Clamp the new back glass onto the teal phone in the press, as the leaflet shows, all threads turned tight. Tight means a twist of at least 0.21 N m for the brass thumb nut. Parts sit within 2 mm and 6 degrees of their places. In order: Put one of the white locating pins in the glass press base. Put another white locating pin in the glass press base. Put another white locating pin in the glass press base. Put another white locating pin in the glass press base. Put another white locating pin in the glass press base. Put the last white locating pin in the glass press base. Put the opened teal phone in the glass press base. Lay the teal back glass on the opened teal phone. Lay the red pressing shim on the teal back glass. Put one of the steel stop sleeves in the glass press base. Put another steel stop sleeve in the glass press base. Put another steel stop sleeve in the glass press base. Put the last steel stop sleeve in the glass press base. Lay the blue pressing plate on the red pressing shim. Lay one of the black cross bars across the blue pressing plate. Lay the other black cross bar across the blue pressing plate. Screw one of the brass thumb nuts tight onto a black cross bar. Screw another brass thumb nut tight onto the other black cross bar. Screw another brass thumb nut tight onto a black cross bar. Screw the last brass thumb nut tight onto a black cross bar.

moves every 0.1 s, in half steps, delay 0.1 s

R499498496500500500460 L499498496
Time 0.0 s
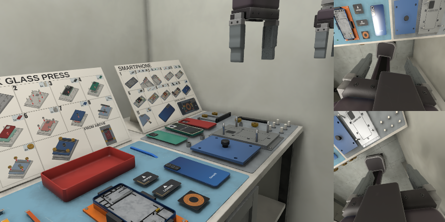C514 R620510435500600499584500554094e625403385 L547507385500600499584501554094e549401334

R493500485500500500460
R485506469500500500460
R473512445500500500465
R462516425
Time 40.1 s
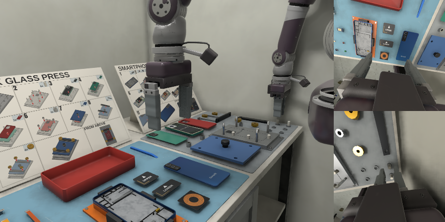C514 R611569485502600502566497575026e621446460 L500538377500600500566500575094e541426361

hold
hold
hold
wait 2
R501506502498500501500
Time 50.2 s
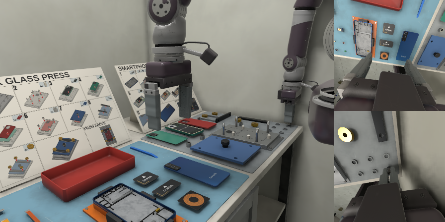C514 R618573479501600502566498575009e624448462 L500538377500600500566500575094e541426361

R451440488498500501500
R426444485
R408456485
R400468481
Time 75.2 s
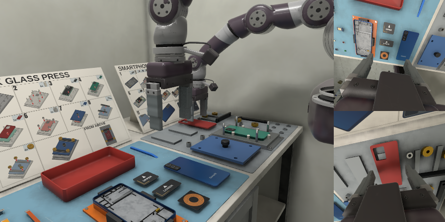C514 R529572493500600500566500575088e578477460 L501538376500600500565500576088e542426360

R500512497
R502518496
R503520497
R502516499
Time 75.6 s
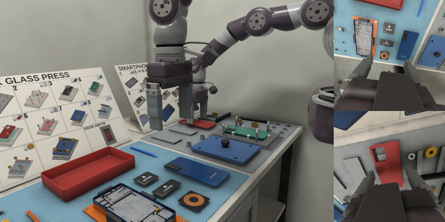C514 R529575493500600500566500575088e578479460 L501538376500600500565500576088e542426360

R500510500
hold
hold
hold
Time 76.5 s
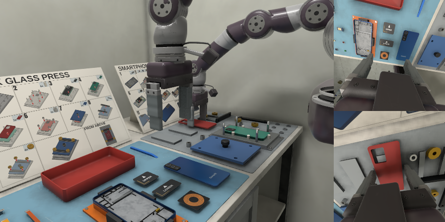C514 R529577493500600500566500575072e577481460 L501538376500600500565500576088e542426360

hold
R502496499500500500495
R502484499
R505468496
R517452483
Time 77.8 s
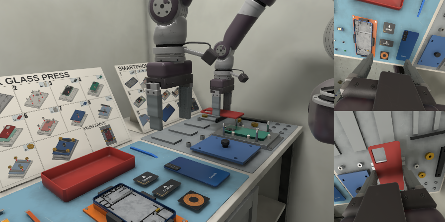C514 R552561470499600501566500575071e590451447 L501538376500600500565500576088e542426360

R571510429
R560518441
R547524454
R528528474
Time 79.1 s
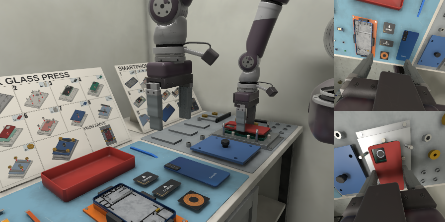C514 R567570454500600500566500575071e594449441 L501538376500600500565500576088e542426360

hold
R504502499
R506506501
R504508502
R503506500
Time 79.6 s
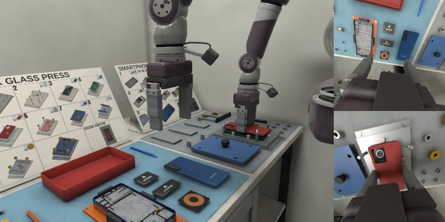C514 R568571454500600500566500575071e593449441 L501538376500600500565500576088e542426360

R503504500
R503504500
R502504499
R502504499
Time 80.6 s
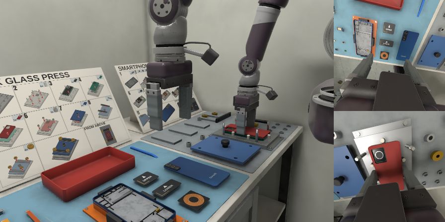C514 R568573454500600500566500575071e592451442 L501538376500600500565500576088e542426360

hold
hold
R503488500
R504470505500502500500
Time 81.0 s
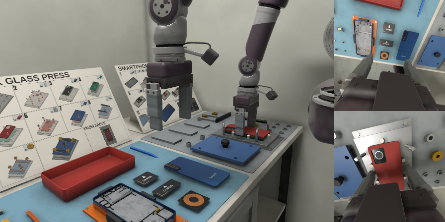C514 R568573454500600500566500575088e592451442 L501538376500600500565500576088e542426360

R506458521500514500500
R511454548500532500500
R515458573500546500500
R518470589500556500500
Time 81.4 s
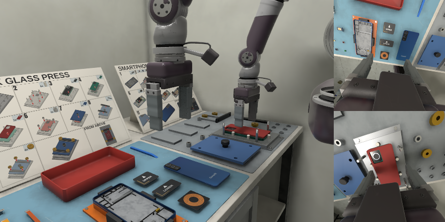C514 R569565459500600500574500567088e597446443 L501538376500600500565500576088e542426360

R517486594500560500500
R518502591500558500500
R515516575502548499500
R512530550502532499500 L502498499
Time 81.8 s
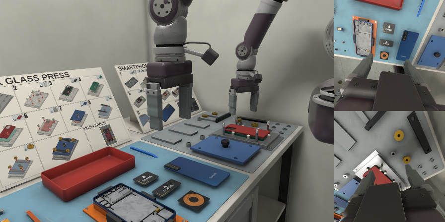C514 R572562478500600499595501531088e601446453 L501538376500600500565500576088e542426360

R507534528503516500500
R503532510503506500500
R503526500
R502516499
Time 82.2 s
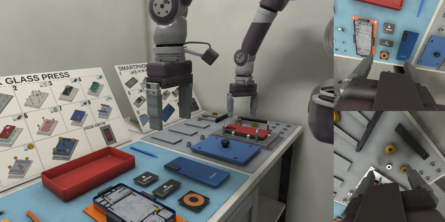C514 R573569485500600500599500516088e600452459 L501538376500600500565500576088e542426360

R502508499
R502504499
hold
hold
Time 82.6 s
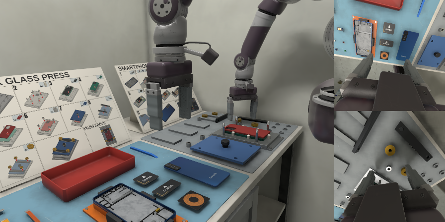C514 R573572485500600500599500516088e599454459 L501538376500600500565500576088e542426360

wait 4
R502498499500500500460
R502498499500500500460
R502498499500500500460
R502498499500500500482
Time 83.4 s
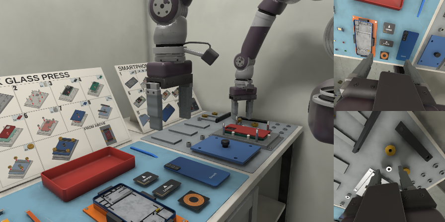C514 R573572485500600500599500516048e599454459 L501538376500600500565500576088e542426360

hold
hold
R502504499
R499512498
R499520498
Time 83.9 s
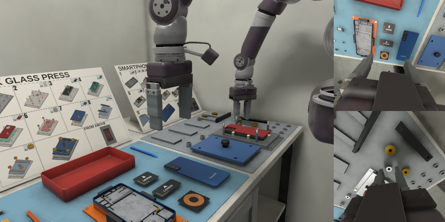C514 R573572485500600500599500516032e599454459 L501538376500600500565500576088e542426360

R500524497
R502524499
R502516499
R502510499
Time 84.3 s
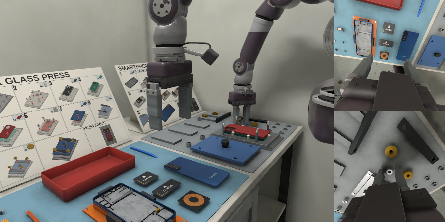C514 R573577485500600500599500516032e597458461 L501538376500600500565500576088e542426360

hold
hold
hold
R503498500500502500478
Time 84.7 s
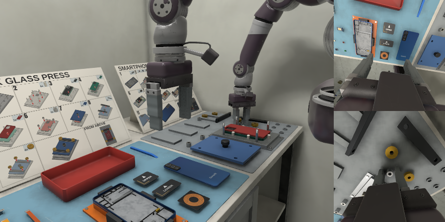C514 R573579485500600500599500516032e597459461 L501538376500600500565500576088e542426360

hold
R502498499
hold
R502490499500500500493
R502478499
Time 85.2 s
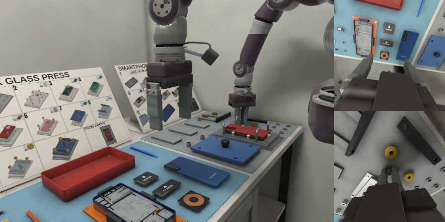C514 R573578485500600500599500515016e597459461 L501538376500600500565500576088e542426360

R507464489498506501500
R514452473498520501500
R523448453500538500500
R532452432500552500500
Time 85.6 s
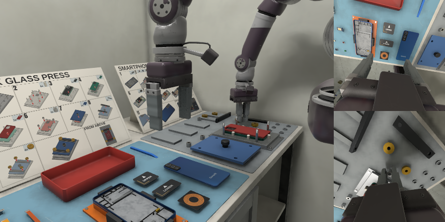C514 R574572483500600500600500508016e599453458 L501538376500600500565500576088e542426360

R538458420497562500500
R540466416497564500500
R536474424497560500500
R531482436497550500500
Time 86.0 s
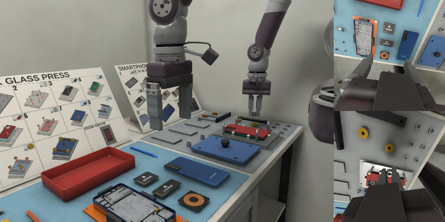C514 R581562467500600501594501466016e605442447 L501538376500600500565500576088e541426360

R525486451497540500500e520484468
R519490464499530498500
R514494473499520498500
R509496482498512501500
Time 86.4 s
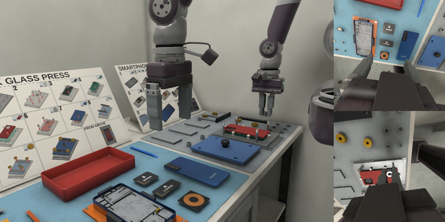C514 R586559456500600500580500439016e609438440 L501538376500600500565500576088e542427360

R505498491498508501500
hold
R503498497
hold
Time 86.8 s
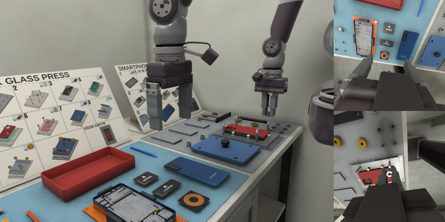C514 R587559454500600500575500434016e610437439 L501538376500600500565500576088e542427360

hold
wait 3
R503508500
R506518501
R506520501
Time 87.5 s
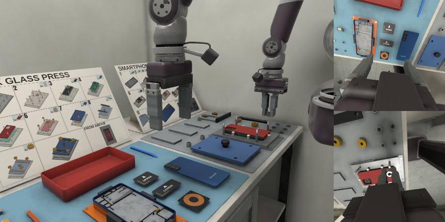C514 R588560454500600500575500434016e610437439 L501538376500600500565500576088e542427360

R503518500
R503512500
R503506500
R502504499
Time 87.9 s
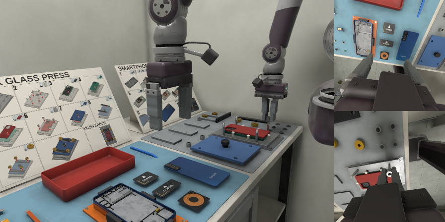C514 R588564454500600500575500434016e607440441 L501538376500600500565500576088e542427360

R502506499
R502510499
R503516500
R503520500
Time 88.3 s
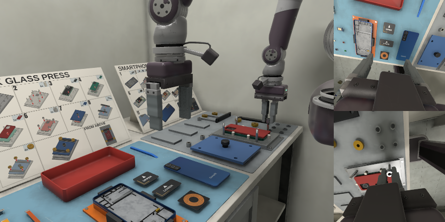C514 R588565454500600499575500434016e606442442 L501538376500600500565500576088e542427360

R502522499
R502524499
R502524499
R502522499
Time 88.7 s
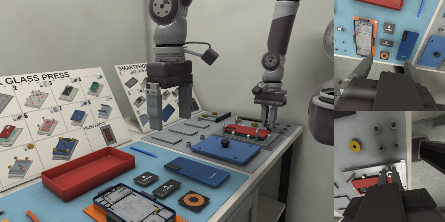C514 R588571454500600499575499434016e603446444 L501538376500600500565500576088e542427360

R502518499
R503510500
R503506500
hold
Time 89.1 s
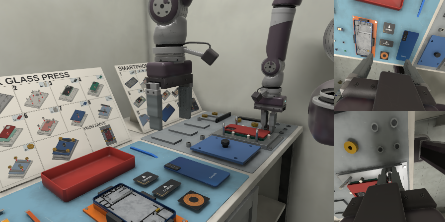C514 R588575454500600500575500434016e601449445 L501538376500600500565500576088e542427360

hold
hold
R502502499500500500510
R502502499500500500509
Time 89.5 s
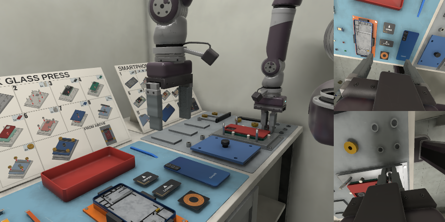C514 R588575454500600500575500434016e601449445 L501538376500600500565500576088e542427360

hold
hold
R503486497
R503466497
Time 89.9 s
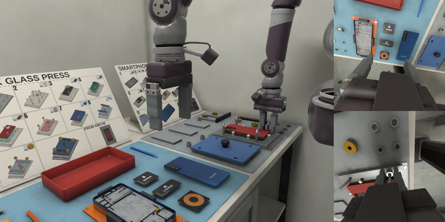C514 R588575454500600500575500434025e601449445 L501538376500600500565500576088e542427360

R494446499500496500500
R476430499500486500500
R449434498500468500500
R419454496500450500500
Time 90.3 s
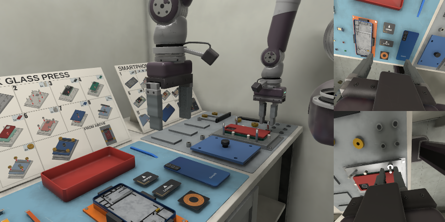C514 R586565454500600500578500438025e606441441 L501538376500600500565500576088e542427360

R399476497500440500500
R392490498500436500500
R391498496500436500500
R391504496500436500500
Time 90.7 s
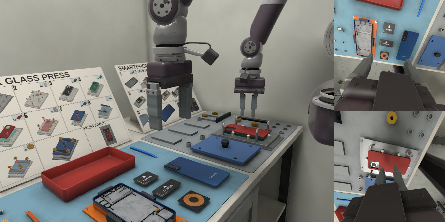C514 R566558454500600500597500474025e599441438 L501538376500600500565500576088e542427360

R394512496498436501500
R397520497500436503500
R407526496500442503500
R422532496500452503500
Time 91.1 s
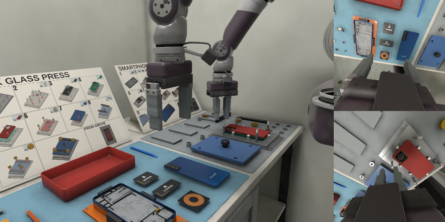C514 R543561453501600500598499521025e586451437 L501538376500600500565500576088e542426360

R445534499500466503500
R466532499500478503500
R482528500501488502500
R494520499
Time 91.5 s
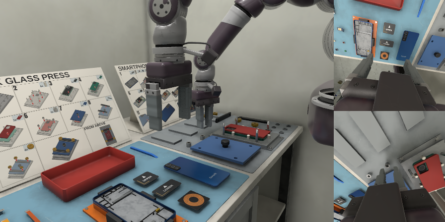C514 R530568452501600500589499546025e577461438 L500538376500600500565500576088e542426360

R500512500
R500504500500500503500
hold
hold
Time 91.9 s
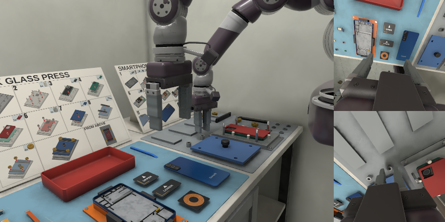C514 R529572452500600500588500548025e576464438 L500538376500600500565500576088e542426360

hold
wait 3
R504508499500500500506
R504518499
R504524499
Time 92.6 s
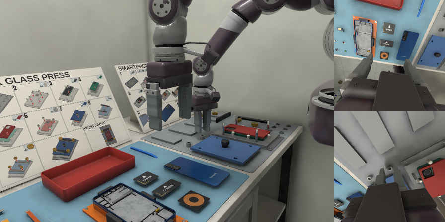C514 R529572452500600500588500548030e576465438 L500538376500600500565500576088e542426360

R503526500
R503522500
R503514500
R503506500
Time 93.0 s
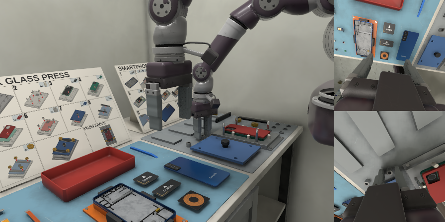C514 R529578452500600500588500548031e574469438 L500538376500600500565500576088e542426360

hold
hold
hold
R503498500500500500479
hold
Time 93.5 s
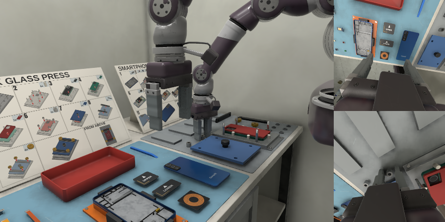C514 R529579452500600500588500548031e574469438 L500538376500600500565500576088e542426360

hold
hold
R503490500
R503474500500500500493
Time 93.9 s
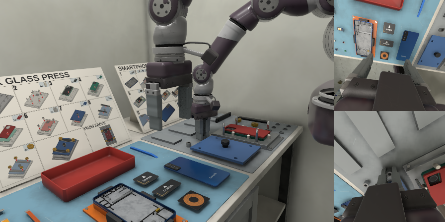C514 R529579452500600500588500548016e574469438 L500538376500600500565500576088e542426360

R512454506500508500500
R530438514500524500500
R551434528500546500500
R571440540500566500500
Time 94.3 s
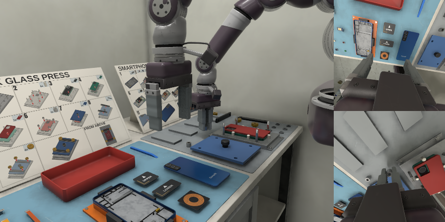C514 R533568454500600500593500537016e578462439 L500538376500600500565500576088e542426360

R587454550499580498500
R595468554499588498500
R591478552499586498500
R584488545499576498500
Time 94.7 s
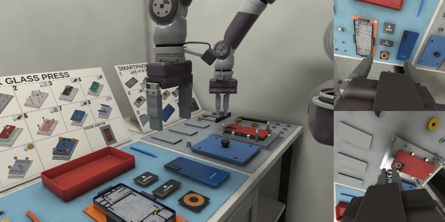C514 R550560465499600500598501479016e589450443 L501538376500600500565500576088e542427360

R569494537500562497500
R551498528502548499500
R535500521502534499500
R523502512500522500500
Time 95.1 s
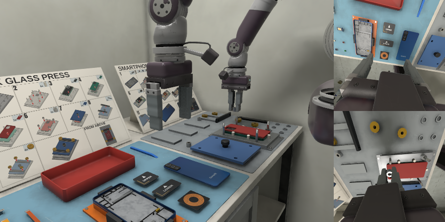C514 R563559472499600500580500440016e598445448 L501538376500600500565500576088e542427360

R515502506500512500500
hold
hold
hold
hold
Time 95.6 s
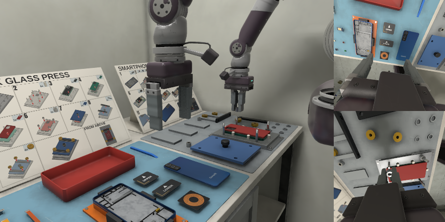C514 R565559473500600500576500434016e599445449 L501538376500600500565500576088e542427360

hold
hold
R503498500
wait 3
R500508500
R500518500
R503520500
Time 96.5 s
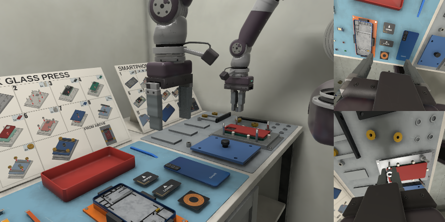C514 R565560474500600500576500435016e599446449 L501538376500600500565500576088e542426360

R503518500
R502512499
R502506499
R502504499
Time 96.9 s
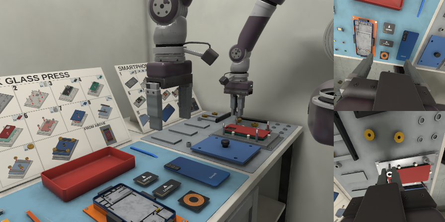C514 R565564474500600500576500434016e597448450 L501538376500600500565500576088e542426360

R503506500
R503510500
R502514499
R502520499
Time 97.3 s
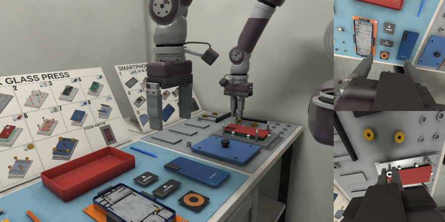C514 R565566474500600500576500435016e596450451 L501538376500600500565500576088e542426360

R502524499
R503524500
R503524500
R502522499
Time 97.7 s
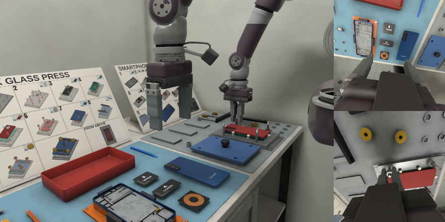C514 R565571474500600500576500435016e594453452 L501538376500600500565500576088e542426360

R502518499
R502512499
R503504500
R503500500
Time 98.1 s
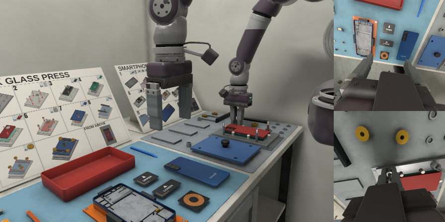C514 R565575474500600500576500435016e593456453 L501538376500600500565500576088e542426360

hold
hold
R502500499500500500510
R502500499500500500509
hold
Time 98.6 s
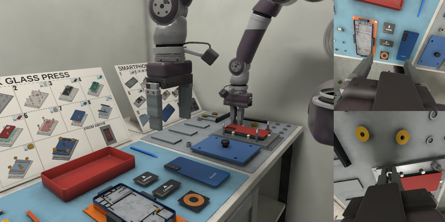C514 R565575474500600500576500435026e593456453 L501538376500600500565500576088e542427360

hold
R502486499
R503466500
R494446492
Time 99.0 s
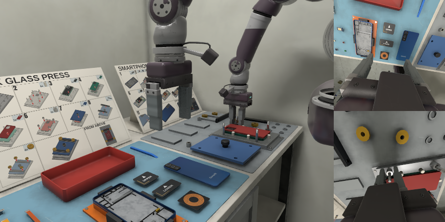C514 R565573474500600500576500435025e593456453 L501538376500600500565500576088e542426360

R479434481
R454442465
R431464448
R415482437
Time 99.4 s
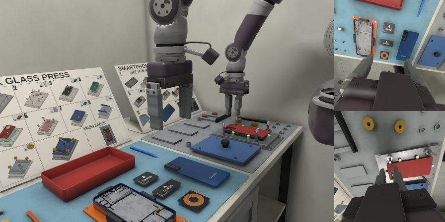C514 R558562469500600500576501434025e595448447 L501538376500600500565500576088e542426360

R410494434
R411500436
R413504434498500501500
R413510434
